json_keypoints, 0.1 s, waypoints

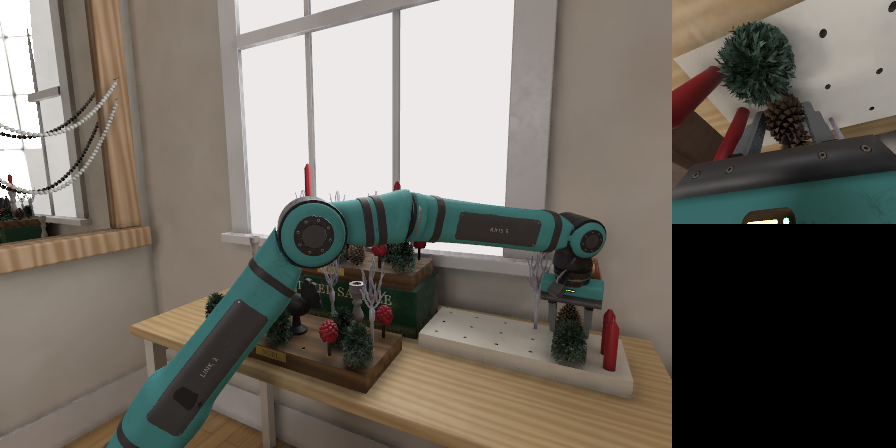R 769 -630 80, 17 0 -99, 0 100 0, 51. Camera -162 -694 445, 78 60 -15, 61 -79 -2
{"arm": {"points": [747.9, -630.5, 197.7, 768.4, -665.9, 79.4, 768.6, -594.8, 79.6]}}

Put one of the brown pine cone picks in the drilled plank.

{"arm": {"points": [747.9, -630.6, 209.7, 768.7, -663.4, 91.5, 768.9, -597.7, 91.5]}}
